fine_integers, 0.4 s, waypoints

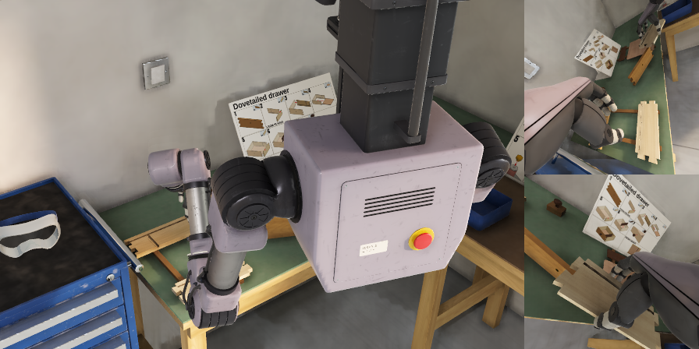R 602 -239 146, 0 0 -100, 100 3 0, 73, tips 15 2 125, 24 90 125, 5 90 125, -15 90 121, -36 83 111. L 470 234 273, 0 0 -100, -82 57 0, 35, tips 15 -22 124, 23 -72 125, 5 -72 125, -13 -71 122, -33 -72 110. Base. Camera -872 470 1281, 80 -24 -55, -29 -96 1
60234,-23872,14643,-21864,-22553,20,7344,1512,189,12473,2445,9021,12546,500,9045,12517,-1467,9028,12127,-3566,8336,11069,47028,23437,27327,-14509,27850,-15,3465,1496,-2217,12429,2270,-7175,12549,500,-7189,12530,-1293,-7115,12174,-3334,-7223,10958,0,0,0

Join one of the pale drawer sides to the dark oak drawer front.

60975,-17951,14844,-21937,-17059,-1749,5850,1857,4776,11679,2247,6545,12363,500,7570,12328,-1367,8231,12124,-3645,8538,10987,51070,16392,28630,-8362,30514,-1088,3431,1514,-2258,12454,2265,-7106,12596,500,-7185,12526,-1340,-7184,12177,-3355,-7222,10959,8,-38,-1
